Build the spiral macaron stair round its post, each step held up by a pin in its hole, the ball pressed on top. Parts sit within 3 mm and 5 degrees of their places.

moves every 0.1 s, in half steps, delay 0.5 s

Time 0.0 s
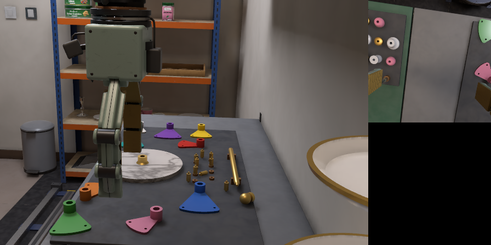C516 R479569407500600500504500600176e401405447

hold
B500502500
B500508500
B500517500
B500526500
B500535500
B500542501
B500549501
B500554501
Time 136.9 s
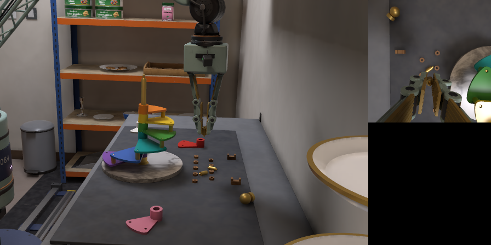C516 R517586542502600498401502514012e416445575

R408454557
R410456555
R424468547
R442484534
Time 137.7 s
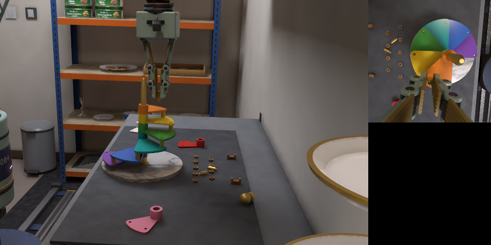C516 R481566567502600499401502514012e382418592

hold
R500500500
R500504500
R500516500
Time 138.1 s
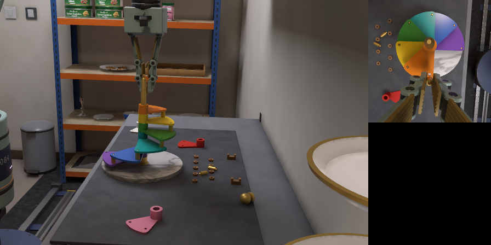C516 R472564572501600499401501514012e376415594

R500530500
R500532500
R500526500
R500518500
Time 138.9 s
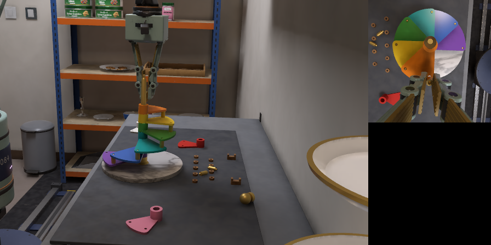C516 R473570572499600500401499514012e379417593

hold
hold
hold
R500500500500500500517
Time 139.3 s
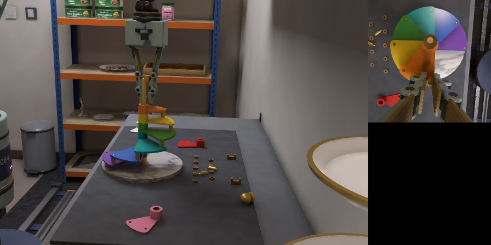C516 R472574572500600500401500514012e381418593

hold
hold
hold
hold
hold
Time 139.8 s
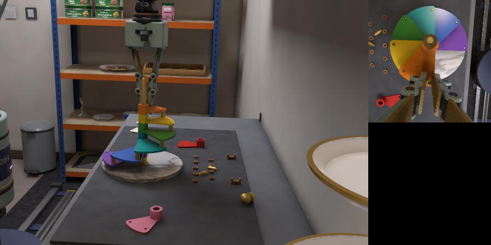C516 R472574572500600500401500514012e381418593

R500478502
R504458504
R518452514500510500500
R538470526500524500505
R560500546500538500500
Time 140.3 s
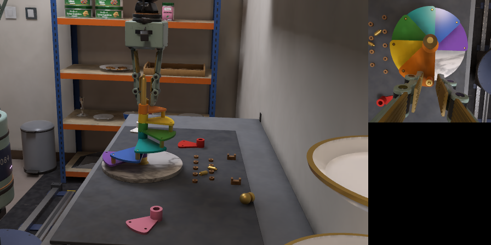C516 R472574572500600500401500514029e381418593

R574526557500548500507
R582550561502554500500
R578560557502556500503
R570568554502556498500
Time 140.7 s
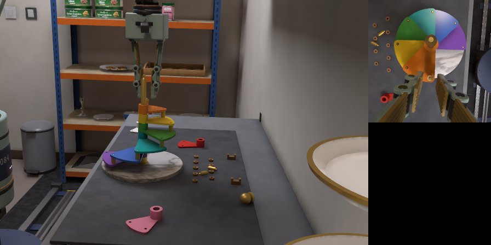C516 R474567573500600500401500517029e379416594

R568576552500556496503
R564580550500554496500
R566580550500554496504
R566580548502554496500
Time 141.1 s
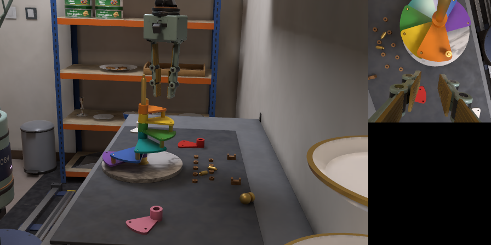C516 R488571583499600499412499547038e391422598

R562576548502552496500
R552566540502544496500
R540550530500534494500
R526530520500522494500
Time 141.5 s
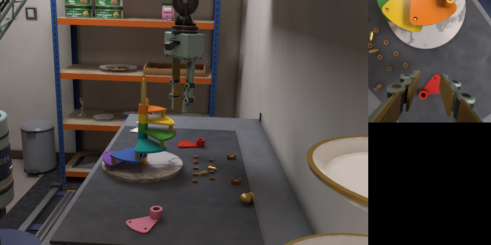C516 R502585594498600499437499578044e407433602

R516518512502512496500
R508508504502506498500
hold
hold
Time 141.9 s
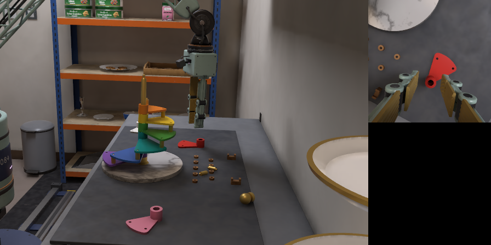C516 R515601604498600500470500595048e422446606

R498500498500500498500
hold
R500500500
R502504500
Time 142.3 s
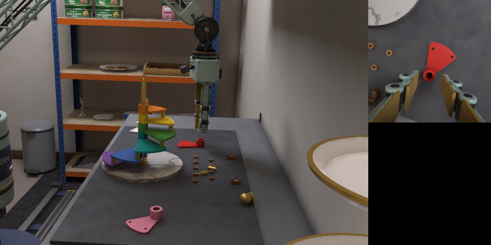C516 R519605606499600500481500598048e426449608

R500522500
R500540500
R500548500
R500542500
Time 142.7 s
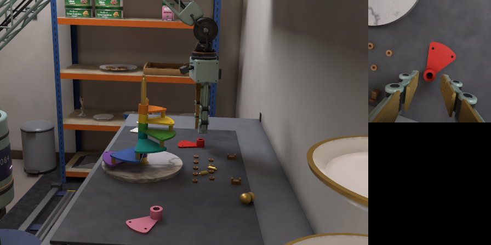C516 R519605606500600500481500598048e425449608

R500534500
R500532500
R500520500
hold
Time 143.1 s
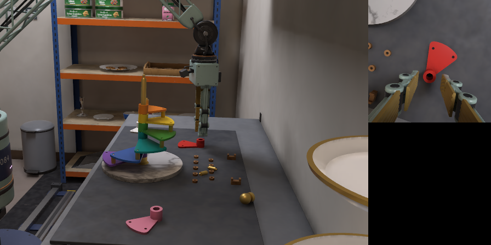C516 R519610606500600500481500598048e427451608

hold
R500500500500500500460
R500500500500500500460
R500500500500500500460
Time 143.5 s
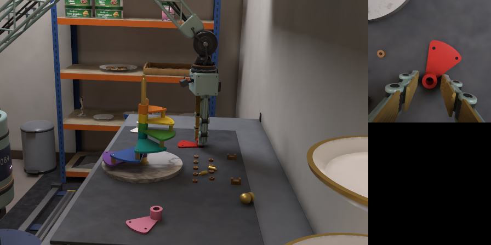C516 R519618606500600500481500598048e431455608

hold
R500500500500500500462
hold
hold
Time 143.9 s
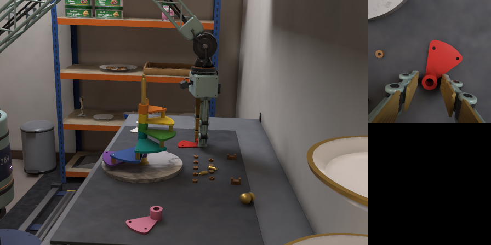C516 R519619606500600500481500598048e431455608

hold
R500478500
R498456498
R494436494500504500500
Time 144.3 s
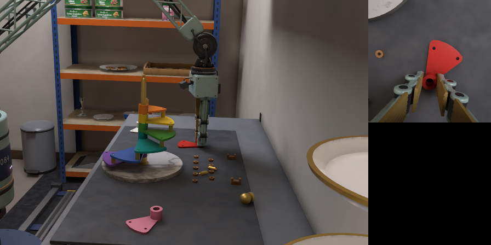C516 R519618606500600500481500598028e431455608

R488434488500510500500
R476422474500518502500
R468412462500524502500
R464406456502528502500
R462406456500530502500
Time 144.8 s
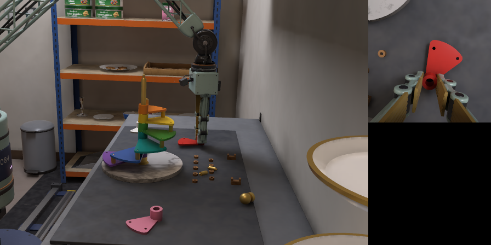C516 R519614606500600500481500598027e429453608

R460406456500530504500
R460406456500530504500
R462406454500530504500
R462406454498530504500
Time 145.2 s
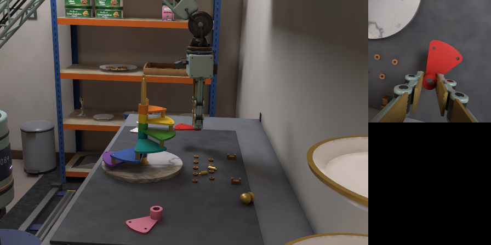C516 R514598601501600500493500600027e419443605

R462406454498530502500
R460408452498530502500
R454414448500530502500
R450422442500532504500
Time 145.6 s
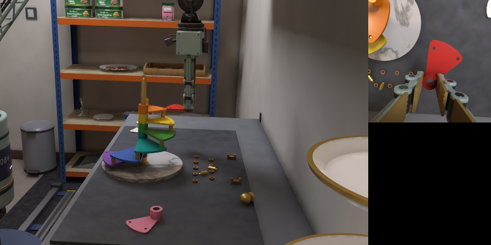C516 R506579592501600501514499599027e405432601

R444434434500534504500
R437446428500534504500
R431460422498534502500
R431472422498532502500
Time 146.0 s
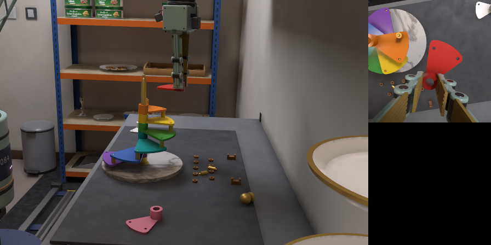C516 R498559583502600500535499594027e392423598

R442484434498526504500
R458494448498518504500
R472500466498512504500
R482502478498508502500
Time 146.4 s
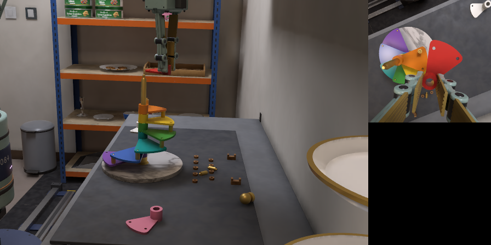C516 R486545570501600501557499582027e379416594

R492502490
R498500496498500502500
hold
hold
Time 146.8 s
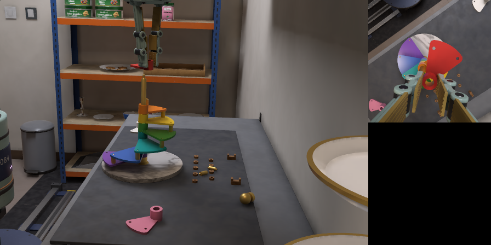C516 R474541556501600501571498570027e369413590

R502512498
R502522496500502500500
R502530498
R500530500
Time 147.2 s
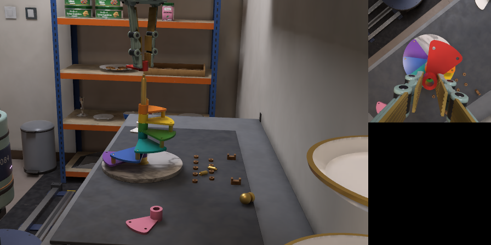C516 R472541553500600500573499568027e368412589

R500534500
R500542500
R500560502
R498574502
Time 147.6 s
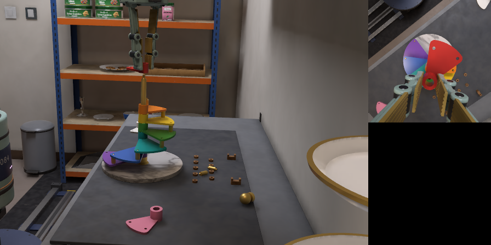C516 R472543553500600500574500568027e369413589

R500570502
R498554502
R500536500
R500522500
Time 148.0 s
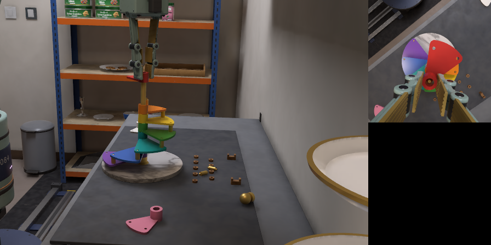C516 R472550553500600500574500567027e372414588

R498508502
R496504502
R496504502
R498504502
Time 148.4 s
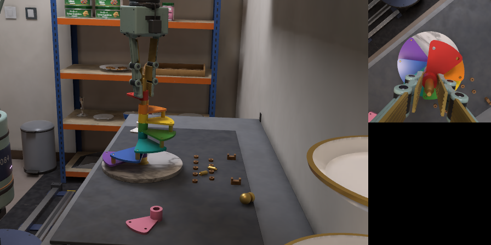C516 R472564553499600500574500567027e378417586

hold
hold
R500504500
hold
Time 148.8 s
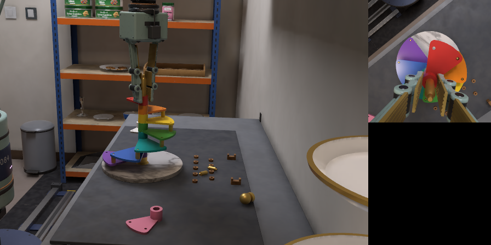C516 R472567554500600500574500567027e379418586

R500504500500498500522
hold
R500504500
hold
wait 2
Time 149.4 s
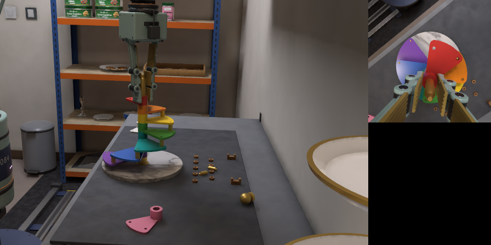C516 R471567554500600500574500567027e379417586

hold
hold
R514490484
R530480470500502500500
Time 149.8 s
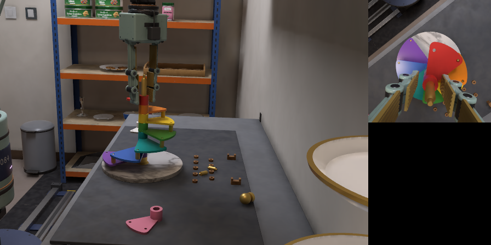C516 R471568554499600500573501568050e379418586

R542480460500504500500
R548490464500510500500
R564516466500526500500
R582542469498542498500
R592562473498550498500
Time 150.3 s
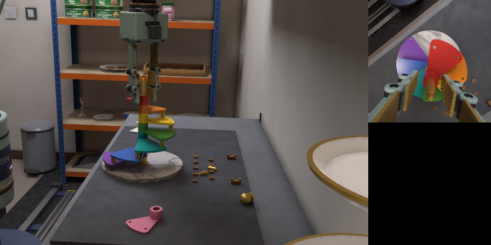C516 R473566552500600500573500568050e379418585

R594566479498554498497
R594572485498558498500
R592578495498560496500
R586584507498560496500
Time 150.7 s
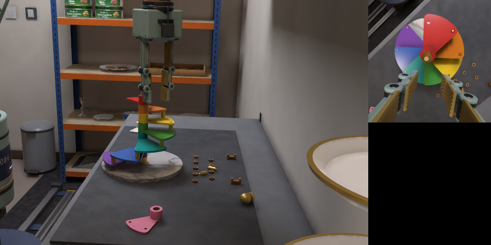C516 R485566544499600500582500558050e387423581

R578586517498560494500
R572590529498558494500
R562588538498554494500
R550578538498546496500
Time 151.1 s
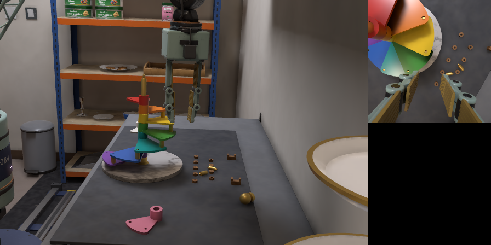C516 R504580540498600500598502521047e406437575

R538562530500538496500
R524538522500524494500
R514524514500514496500
R506508508500506496500
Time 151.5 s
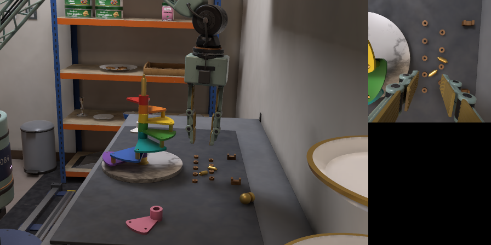C516 R519598544498600500598502479047e422452574

R504506502
hold
hold
R500516500
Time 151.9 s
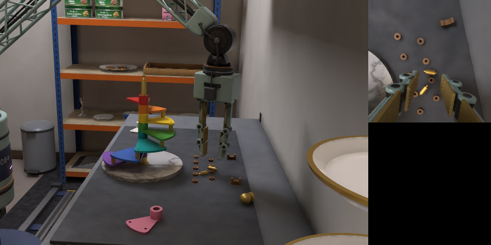C516 R526609550499600500590501457047e431461576

R500532500
R500540500
R498534500
R498528500
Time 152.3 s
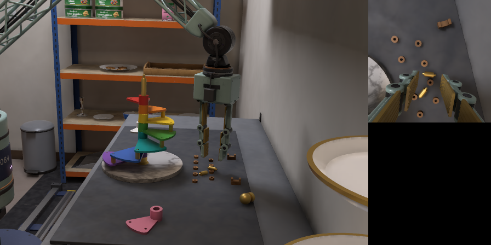C516 R527610550500600500589500455047e431461576

R500528500
R502516500
R500506500
hold
